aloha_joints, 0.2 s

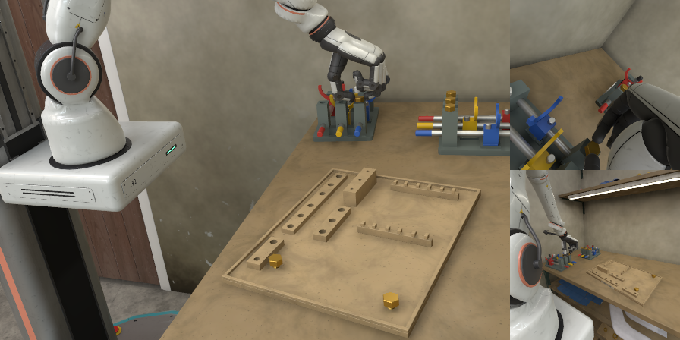R joints -43 26 109 -59 22 67, 551 408 96, -1 -1 -100, 95 30 -1, 8, tips 24 43 155, 25 83 157, 9 62 105, -14 57 93, -31 56 84. Torso joints 546. Base. Camera 798 -847 541, -36 83 -42, 93 34 -13
[-0.753, 0.446, 1.901, -1.021, 0.385, 1.166, 0.06, 0.024, 0.043, 0.155, 0.025, 0.083, 0.157, 0.009, 0.062, 0.105, -0.014, 0.057, 0.093, -0.031, 0.056, 0.084, 0.546, 0.000, 0.000, 0.000]

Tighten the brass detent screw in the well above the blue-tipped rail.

[-0.820, 0.481, 1.849, -1.141, 0.631, 1.415, 0.00, 0.026, 0.063, 0.146, 0.028, 0.065, 0.146, 0.009, 0.061, 0.100, -0.014, 0.057, 0.089, -0.030, 0.057, 0.080, 0.546, 0.000, 0.000, 0.000]
